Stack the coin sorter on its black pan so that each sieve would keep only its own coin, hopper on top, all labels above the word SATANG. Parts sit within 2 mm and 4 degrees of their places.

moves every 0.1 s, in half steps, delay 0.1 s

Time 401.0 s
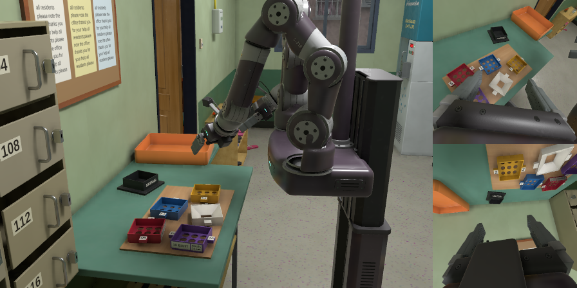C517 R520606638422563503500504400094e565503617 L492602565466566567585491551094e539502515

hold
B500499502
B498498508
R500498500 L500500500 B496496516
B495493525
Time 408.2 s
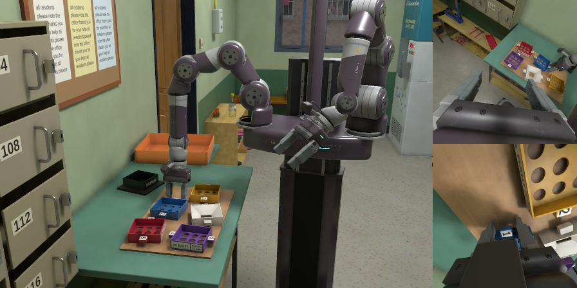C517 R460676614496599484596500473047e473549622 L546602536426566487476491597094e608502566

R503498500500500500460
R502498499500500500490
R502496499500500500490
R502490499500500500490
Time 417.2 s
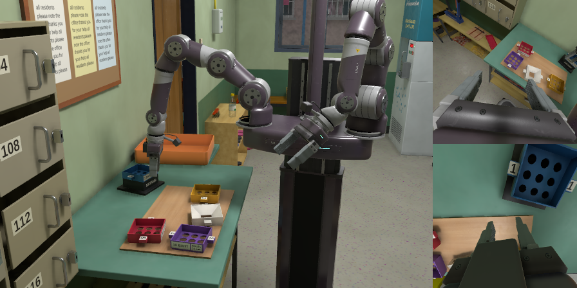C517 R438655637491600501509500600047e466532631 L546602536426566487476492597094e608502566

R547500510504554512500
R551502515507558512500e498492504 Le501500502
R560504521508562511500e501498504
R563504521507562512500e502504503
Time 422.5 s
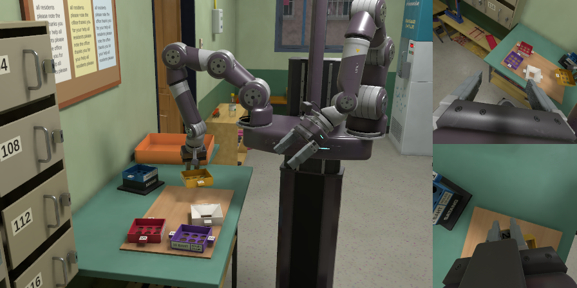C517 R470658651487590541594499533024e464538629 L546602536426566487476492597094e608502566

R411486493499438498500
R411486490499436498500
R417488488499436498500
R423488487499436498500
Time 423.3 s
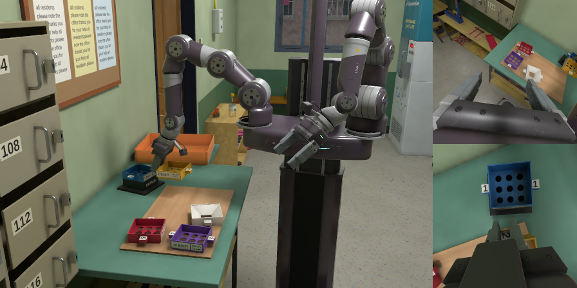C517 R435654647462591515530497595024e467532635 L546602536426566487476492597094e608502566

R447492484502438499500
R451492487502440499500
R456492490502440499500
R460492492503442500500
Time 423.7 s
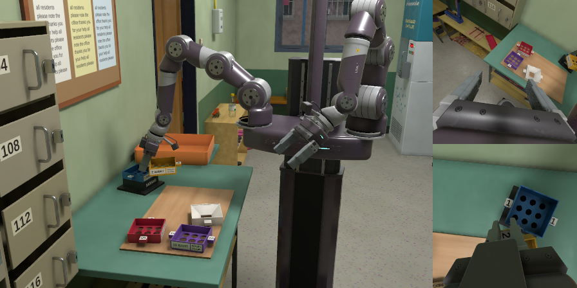C517 R422653643460592498485496599024e466533638 L546602536426566487476491597094e608502566

R465492493503440500500
R466492495503438500500
R472494496504436499500
R476496500504438499500
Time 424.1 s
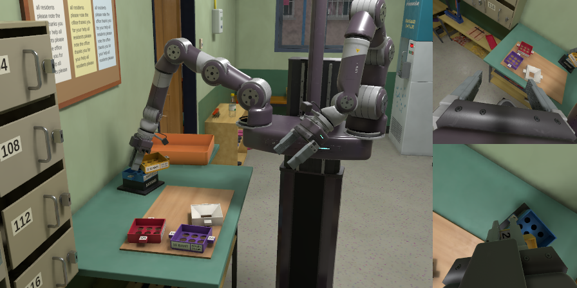C517 R414652642464592482444495583024e465536641 L546602536426566487476492597094e608502566

R482498503502446499500
R488500504502454499500
R492502503503468500500
R495502504503480500500
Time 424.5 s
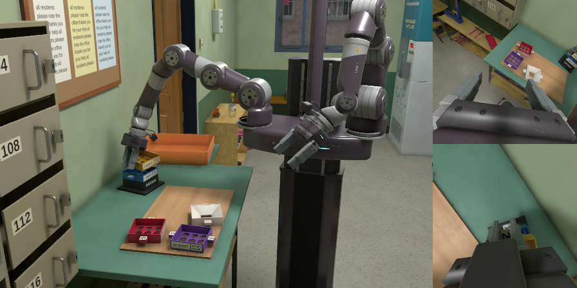C517 R409652642475592471416494554024e463542644 L546602536426566487476492597094e608502566

R501502502501490502500
hold
R502498499
R502496499502500499500
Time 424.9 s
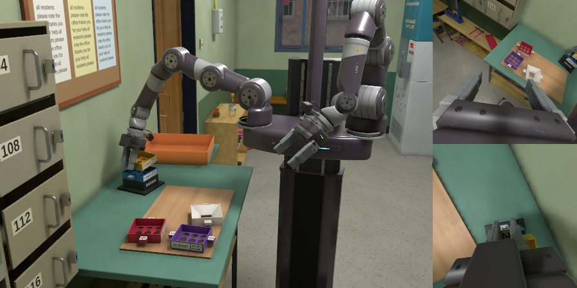C517 R409653643477592469411493546024e462544644 L546602536426566487476492597094e608502566

hold
hold
hold
hold
R502504499499500498500
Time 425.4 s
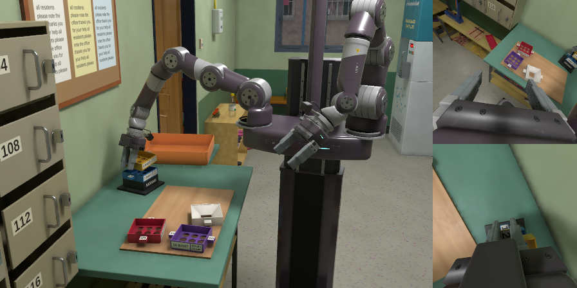C517 R409652643478593470411494546024e462543644 L546602536426566487476492597094e608502566

R503508498497500500500
R503512498
R503516498
R503516498
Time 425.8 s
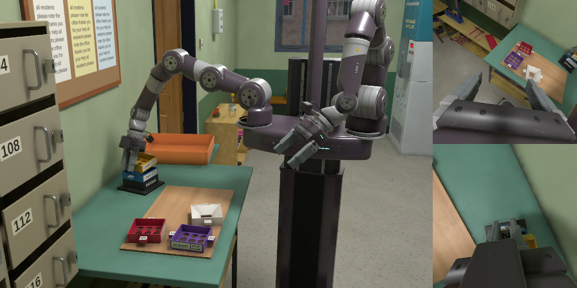C517 R409655642478592468411495546024e462545644 L546602536426566487476492597094e608502566

R502512499
R504508495500500500500
R504504492499500498500
R505500494495500496500
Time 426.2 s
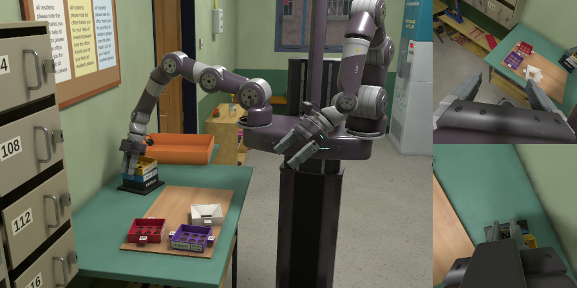C517 R409658642478592468411495546024e461548645 L546602536426566487476492597094e608502566

R503498498490500497500
R501498502488500497500
R501500504490500497500
R501502502493500498500
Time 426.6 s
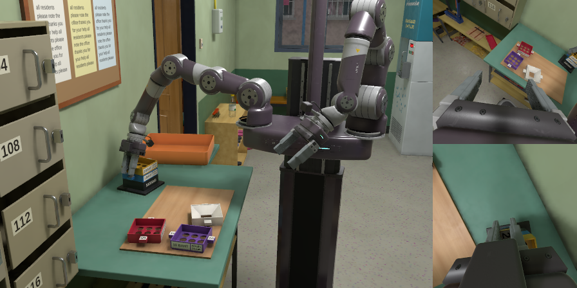C517 R409658641481590462411500546024e461550646 L546602536426566487476492597094e608502566

hold
R502500499
R503500500
hold
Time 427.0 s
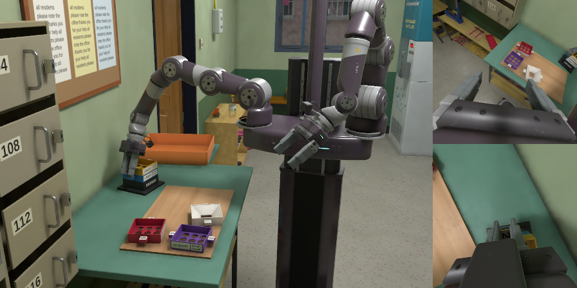C517 R409658642481590460411502546024e461552647 L546602536426566487476492597094e608502566

hold
R502500499500500500523
hold
hold
hold
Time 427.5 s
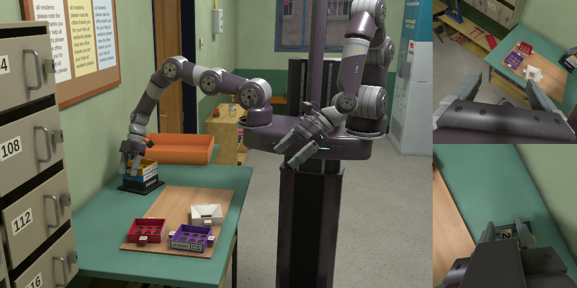C517 R409659642481590460411502546047e461552647 L546602536426566487476492597094e608502566

hold
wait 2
R499486496
R499472491
R501466482
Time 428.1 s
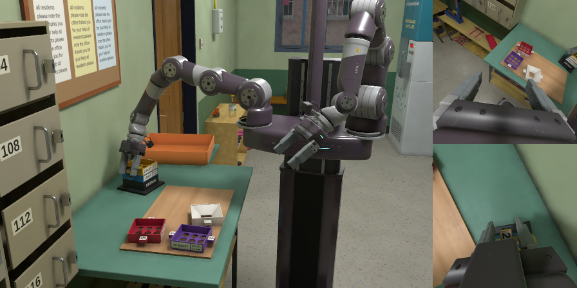C517 R409658641481590460411502546047e461551647 L546602536426566487476492597094e608502566

R508468470500496500500
R523478446498490501500
R538490423498486501500
R549500405498482501500
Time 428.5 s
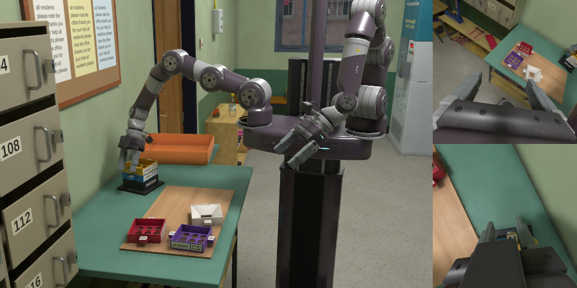C517 R411652635482589459410502543047e462545643 L546602536426566487476492597094e608502566

R558506396498478501500
R560508392498478501500
R561510391498478501500
R563514392497478500500
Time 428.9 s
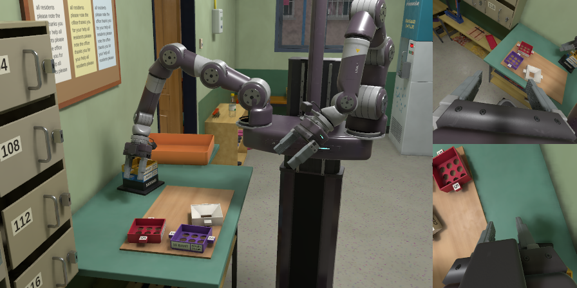C517 R421653614487589457405500530047e461539632 L546602536426566487476492597094e608502566

R561518394497478500500
R561522394498478501500
R557522399498480501500
R549524415497482500500
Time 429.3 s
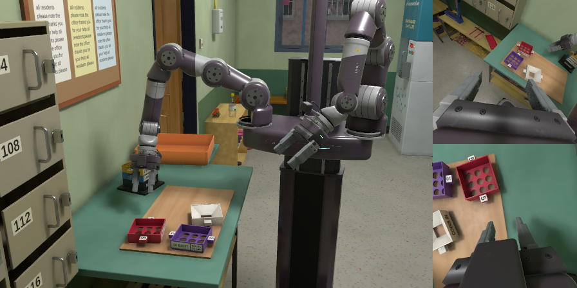C517 R434657591493589454401500515047e459538617 L546602536426566487476492597094e608502566

R539524432497486500500
R525522457498492501500
R514516475498496501500
R507508490
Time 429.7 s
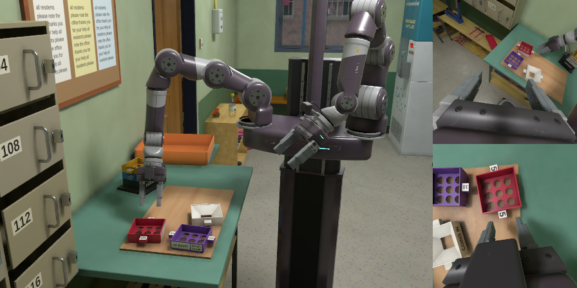C517 R442662577497589454400500505047e459542606 L546602536426566487476491597094e608502566

hold
hold
R502506499
R502518493
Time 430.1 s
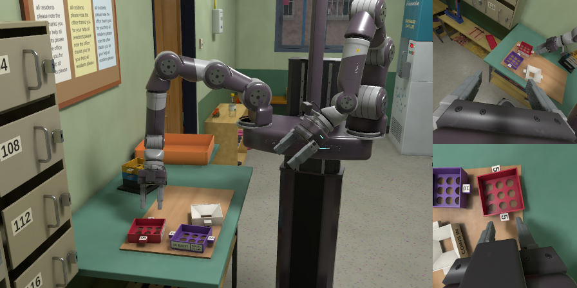C517 R442664575498588453400500505047e459544605 L546602536426566487476491597094e608502566

R503530490499498498500
R502536489
R503536490
R502530493
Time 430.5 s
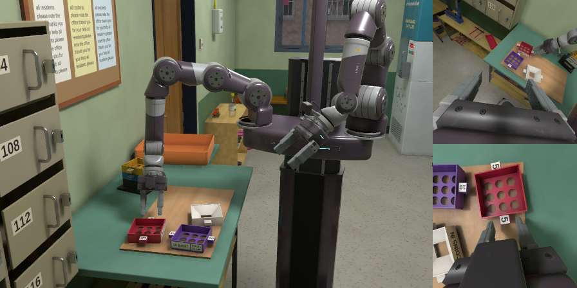C517 R442670573499588452400501504047e457550604 L546602536426566487476491597094e608502566

R502520496
R502512499
hold
hold
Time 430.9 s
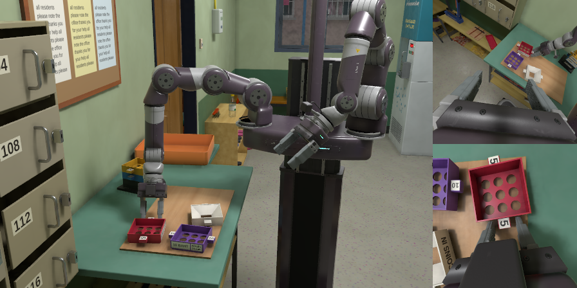C517 R443675572499588452400501504047e456555602 L546602536426566487476491597094e608502566

hold
R501498502500500500460
R501498502500500500460
R503498500500500500462
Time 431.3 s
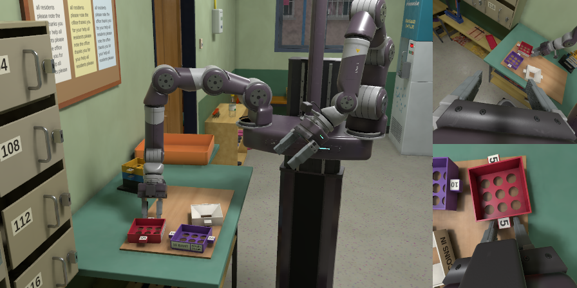C517 R443675572499588453400501504025e456555602 L546602536426566487476491597094e608502566

hold
R503496500
R501488502
R501478502
R503464500
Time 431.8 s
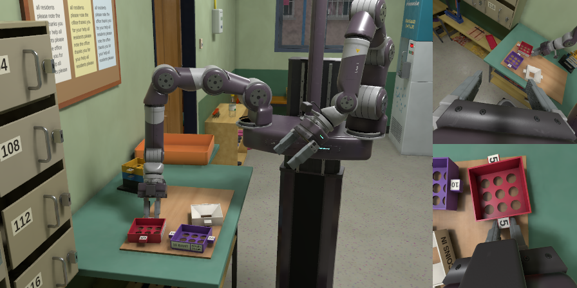C517 R442674572499588453400501504024e456554602 L546602536426566487476491597094e608502566

R503452500
R503454500
R503464500
R503480500
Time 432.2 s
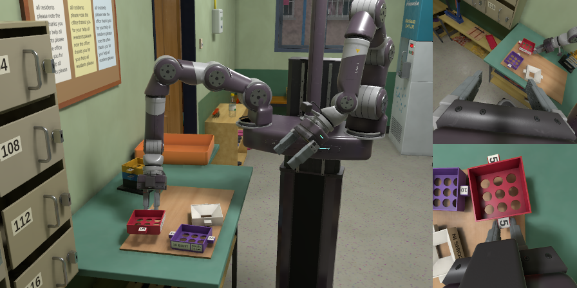C517 R442666573499588453400500504024e458546603 L546602536426566487476491597094e608502566

hold
hold
hold
hold
R503496500
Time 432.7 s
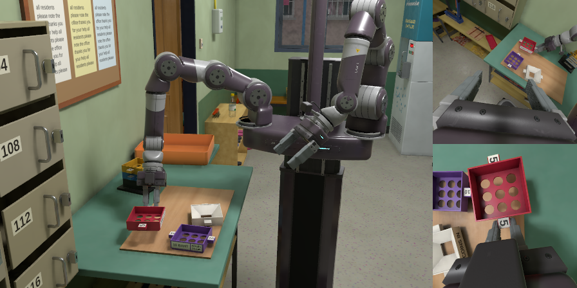C517 R442664572499588453400501504024e459544603 L546602536426566487476491597094e608502566

R504496499
hold
hold
hold
R501490514498502501500
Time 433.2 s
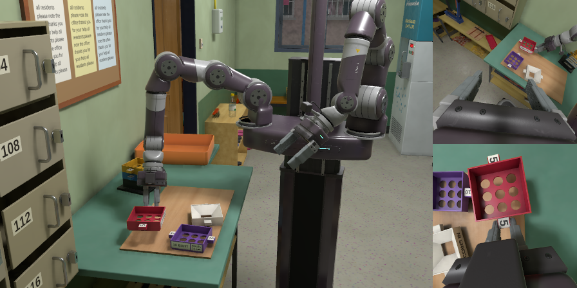C517 R443664572499588453400501504024e459544603 L546602536426566487476491597094e608502566

R498480531498504501500
R494472559498508501500
R489468587500510503500
R486466609498512504500
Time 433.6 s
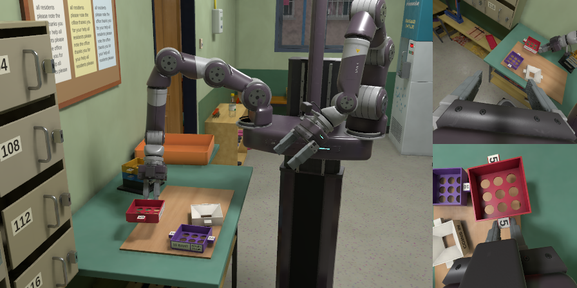C517 R441660581496588452400500508024e459541609 L546602536426566487476491597094e608502566

R483466619497514502500
R482468622498514501500
R484470623500514503500
R484472623500514503500
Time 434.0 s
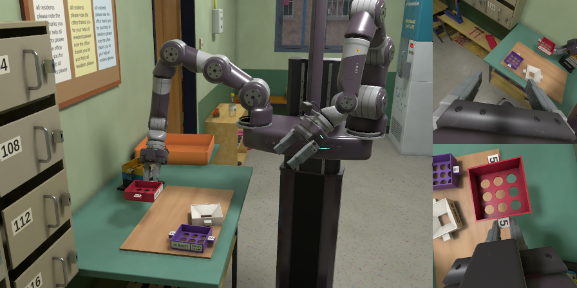C517 R437653606490587451402498517024e462536628 L546602536426566487476491597094e608502566

R480472626500516503500
R480474626500516503500
R480476626501516504500
R481478627500514503500
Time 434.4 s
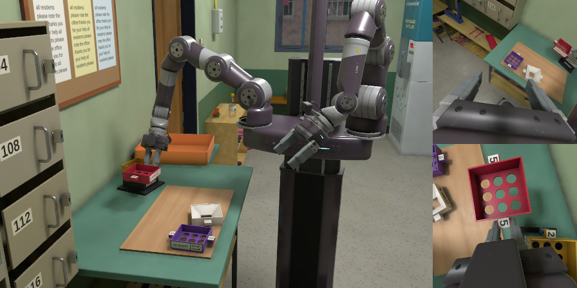C517 R433648632483586452404496528024e468534646 L546602536426566487476491597094e608502566

R479480627500514503500
R480484626500516503500
R481486623501516504500
R483494609501514504500
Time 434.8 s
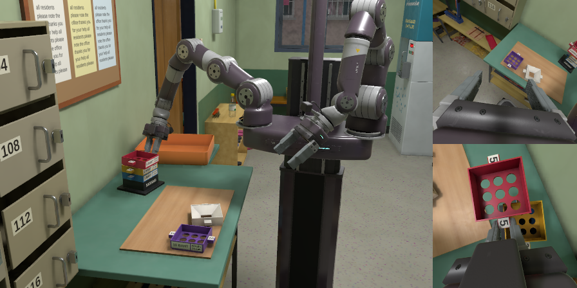C517 R429644659476585453408495538024e474537660 L546602536426566487476491597094e608502566

R488502588500510503500
R491508559501508502500
R495512531
R497508510
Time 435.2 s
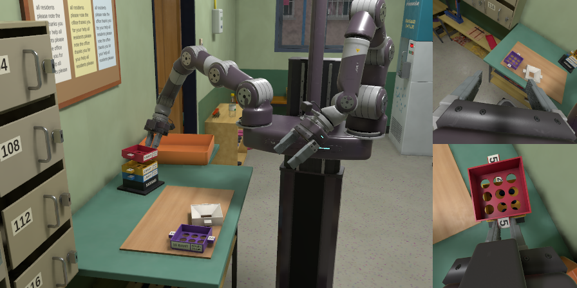C517 R427645675472585455410493544024e478544668 L546602536426566487476492597094e608502566

hold
hold
hold
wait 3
R499496496
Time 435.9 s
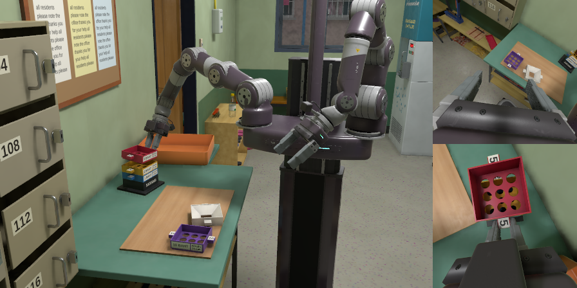C517 R426646676471585455411493544024e478546669 L546602536426566487476492597094e608502566

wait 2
R502498499
hold
R502500499498500501500
R499504498
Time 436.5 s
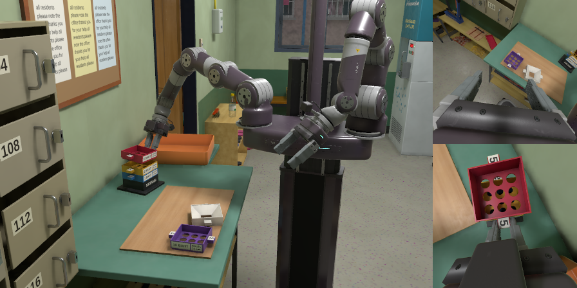C517 R426646676471585455411493544024e477546669 L546602536426566487476492597094e608502566

R498508497497500500500
R499512496
R500516497
R500516497
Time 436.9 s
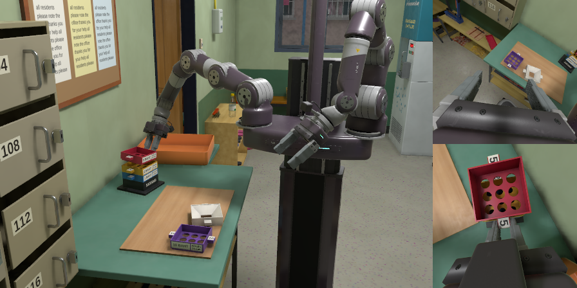C517 R426648676472584454411494544024e477548669 L546602536426566487476492597094e608502566

R504510499
R510506500
R510502500502500496500
R504500499504500492500
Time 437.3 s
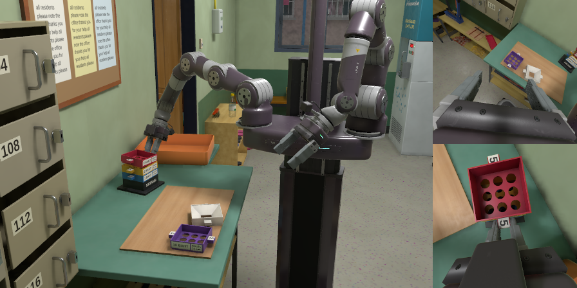C517 R426651676471584454411494544024e477550670 L546602536426566487476492597094e608502566

R499500498505500489500
R498500497503500490500
R498500497501500492500
R500500497
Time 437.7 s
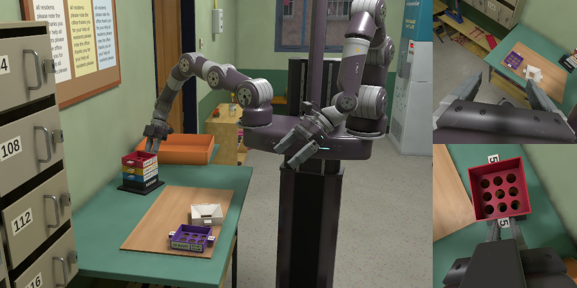C517 R426652676477587456410499544024e475551669 L546602536426566487476492597094e608502566

R500500497502500499500
hold
hold
hold
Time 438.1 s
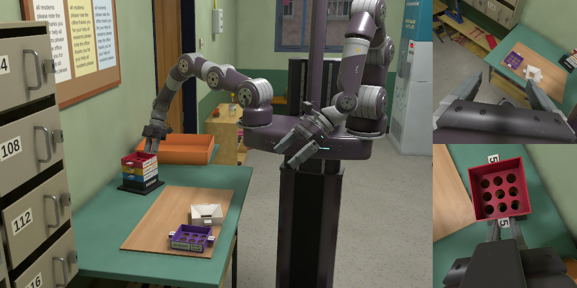C517 R426652676480588457410501544024e475551668 L546602536426566487476492597094e608502566

R502500499500500500523
hold
hold
hold
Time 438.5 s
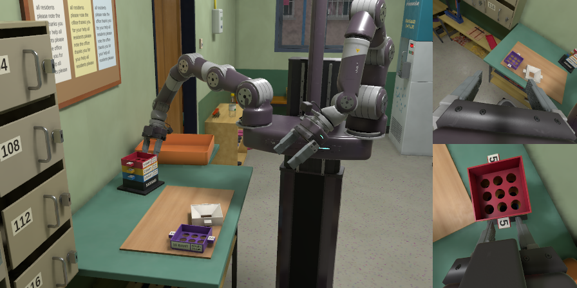C517 R426653676480588456410501544047e475551668 L546602536426566487476492597094e608502566

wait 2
R504484502
R506470505
R507458502501502502500
R509454489500506500500
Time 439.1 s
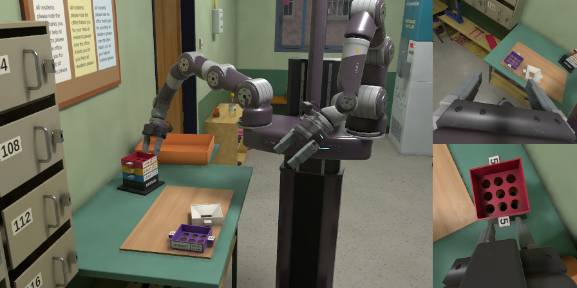C517 R427650676480588457410501544047e475549668 L546602536426566487476492597094e608502566

R514456455500514500500
R519466421500524500500
R525478395500530500500
R527488384500534500500
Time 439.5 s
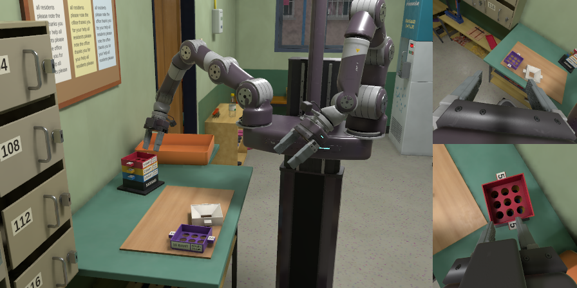C517 R429641668475588460415500553047e478536663 L546602536426566487476492597094e608502566

R529498377499534498500
R529504380499534498500
R530510382499534498500
R532512380499534498500e479486421
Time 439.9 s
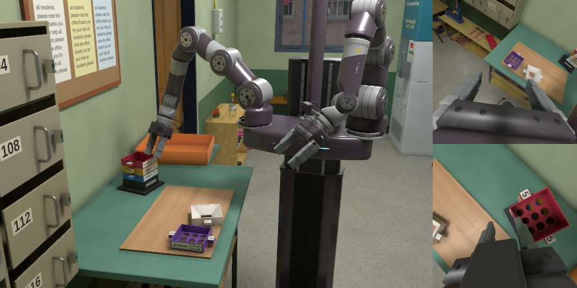C517 R434641644466588467431500573047e477524649 L546602536426566487476492597094e608502566

R530514382499534498500e476494413
R529516380499536498500e474502400
R527516384499536498500e478510388
R528516386500536500500
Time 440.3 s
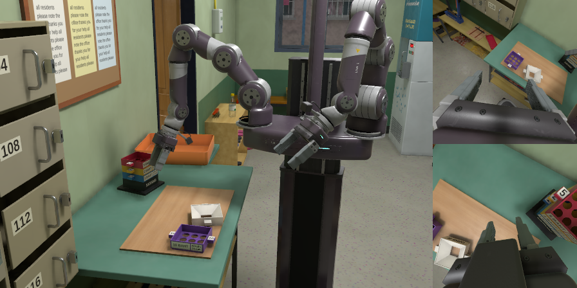C517 R440644619460589477452501588047e473523630 L546602536426566487475492597094e608502567

R528520386500534500500
R527520388500534500500
R527522388497534500500
R528522386497536500500
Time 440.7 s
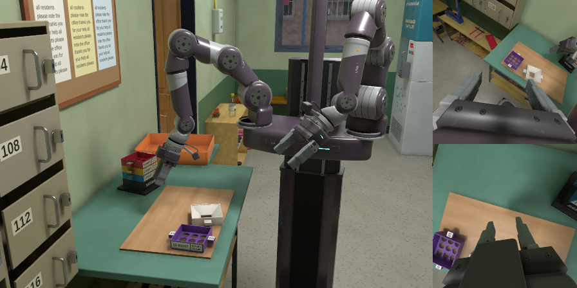C517 R445648595456589489476500597047e471526601 L546602536426566487475492597094e608502567

R528524386499534498500
R528524386499534498500
R527526388499532498500
R530528392497532500500
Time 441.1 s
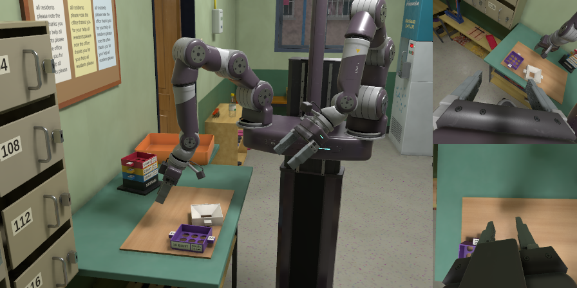C517 R450654572455589501501500600047e480532574 L546602536426566487475492597094e608502567

R526528407497528500500
R520526426499522498500
R515522452499514498500
R510516473497508500500
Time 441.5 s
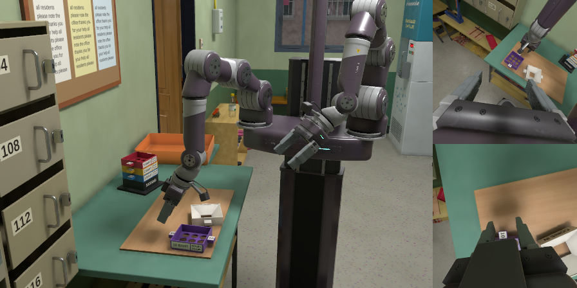C517 R456660552457590510521500598047e490539557 L546602536426566487476491597094e608502567

R506508491
hold
R501498502500500500500
hold
